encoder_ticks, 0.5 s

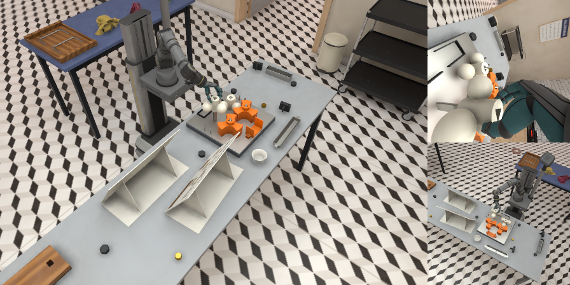R joints 33 23 8 78 44 66 -125, 563 -123 208, 48 -13 -86, 27 96 0, 38, tips 13 12 105, 20 63 105, 5 62 106. Torso joints 470. Base. Camera 1364 -1146 1334, -41 52 -75, 78 63 1
2423,2306,2134,2934,2546,2795,629,38,13,12,105,20,63,105,5,62,106,470,0,0,2048

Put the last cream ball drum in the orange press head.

2431,2320,2142,2991,2566,2747,572,23,14,38,99,19,50,102,5,50,102,470,0,0,2048
